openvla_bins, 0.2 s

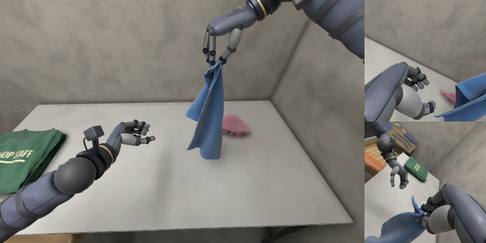R 86 -156 425, -15 69 71, -99 -12 -9, 0, tips 18 35 125, 22 51 126, 2 46 125, -13 47 122, -27 49 110. L -110 36 505, 80 0 60, 47 62 -63, 36, tips 15 -22 124, 21 -72 125, 4 -72 125, -13 -72 122, -28 -75 109. Base. Head 0 45. Camera 1494, 0 -71 -71

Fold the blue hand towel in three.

128 128 129 127 114 112 0 128 128 128 128 128 128 128 128 128 128 128 128 128 128 128 128 128 128 128 128 128 95 128 128 128 128 128 128 128 128 128 128 128 128 128 128 128 128 128 128 128 128
